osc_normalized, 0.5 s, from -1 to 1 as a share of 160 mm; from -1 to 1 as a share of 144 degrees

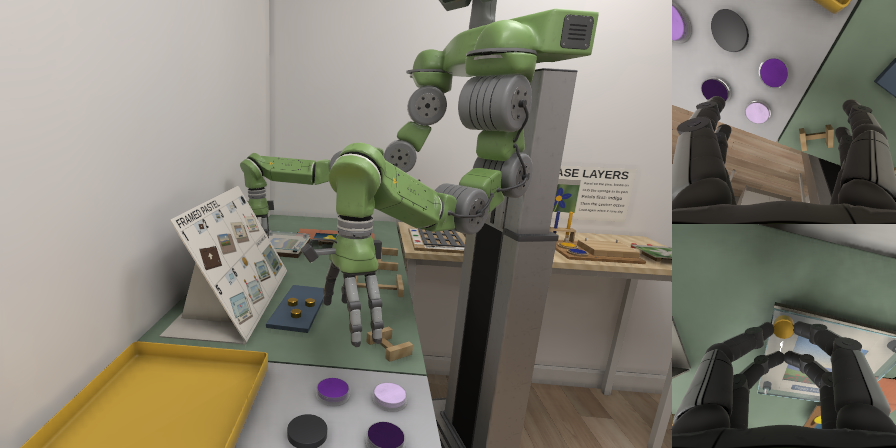R 581 -354 51, -8 0 -100, -4 -100 0, 20, tips 18 -18 147, 18 18 147, -18 7 142, -18 -7 142. L 411 393 139, 0 0 -100, 17 -98 0, 126, tips 18 74 147, 18 -74 147, -18 -74 147, -18 74 147. Base. Camera 549 1036 478, -16 -95 -26, -99 15 4

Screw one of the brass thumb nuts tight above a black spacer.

[0.065, 0.083, -0.001, -0.001, 0.001, -0.403, 0.93, 0.000, 0.000, 0.000, 0.000, 0.000, 0.000, 0.000, 0.000, 0.000, 0.000, 0.000, 0.000, 0.000, 0.000, 0.000, 0.000, 0.000, 0.000, -1.00, 0.000, 0.000, 0.000, 0.000, 0.000, 0.000, 0.000, 0.000, 0.000, 0.000, 0.000, 0.000, 0.000, 0.000, 0.000]
